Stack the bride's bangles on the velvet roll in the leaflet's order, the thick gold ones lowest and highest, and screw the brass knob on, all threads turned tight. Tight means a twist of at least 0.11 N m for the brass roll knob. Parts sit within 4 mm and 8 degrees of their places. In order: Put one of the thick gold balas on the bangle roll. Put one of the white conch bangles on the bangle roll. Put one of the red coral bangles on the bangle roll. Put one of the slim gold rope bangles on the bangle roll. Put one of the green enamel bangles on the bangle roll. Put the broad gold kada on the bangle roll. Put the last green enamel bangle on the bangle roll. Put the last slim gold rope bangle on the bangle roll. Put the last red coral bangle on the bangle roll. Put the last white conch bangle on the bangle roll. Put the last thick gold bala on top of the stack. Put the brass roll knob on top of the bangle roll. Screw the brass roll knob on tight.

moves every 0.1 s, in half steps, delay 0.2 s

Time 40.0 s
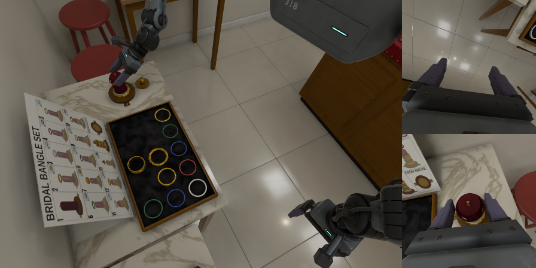C560 R422687420431565468458500591066e479580488 L579654272495600501441497580094e651565263

R500542500
R500524500
R501512502
R500504500
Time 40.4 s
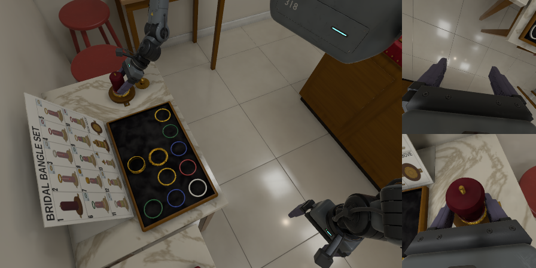C560 R422697420431565468458500591066e478587483 L579654272495600501441497580094e651565263

hold
R500500500
R500500500500500500511
hold
hold
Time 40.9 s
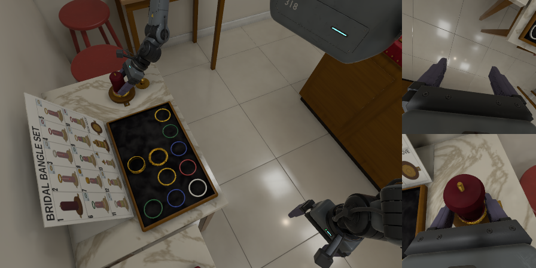C560 R422697420431565468458500591066e478588483 L579654272495600501441497580094e651565263

hold
R502498501
R513490507
R529480514
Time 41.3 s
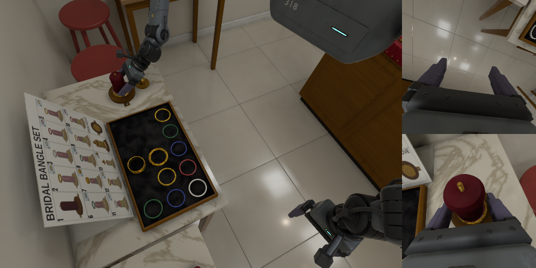C560 R422697420431565468458500591077e478587483 L579654272495600501441497580094e651565263

R554468516500494500500
R572460509500486500500
R579470490500476500500
R579488467500468500500
